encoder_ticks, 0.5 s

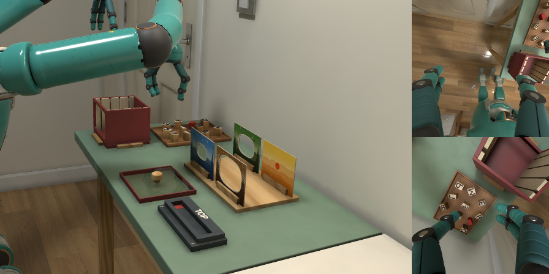R joints 125 55 -70 85 101 -101 -60, 562 -112 927, 0 0 -100, -50 86 0, 65, tips 0 -47 146, 12 36 147, -12 36 147. L joints 138 64 -63 91 -66 115 -24, 484 151 1071, 0 0 -100, 0 -100 0, 126, tips 0 75 145, 12 -74 147, -12 -74 147. Torso joints 329. Base. Camera -52 -1267 1254, 52 79 -33, 85 -53 6
3472,2669,1254,3017,3193,901,1365,65,0,-47,146,12,36,147,-12,36,147,3618,2771,1329,3082,1301,3360,1779,126,0,75,145,12,-74,147,-12,-74,147,329,0,0,2048

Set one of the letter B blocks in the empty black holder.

3459,2530,1215,2790,3131,946,1085,32,0,-27,146,12,21,147,-12,21,147,3617,2771,1328,3084,1301,3358,1780,126,0,75,145,12,-74,147,-12,-74,147,330,0,0,2048
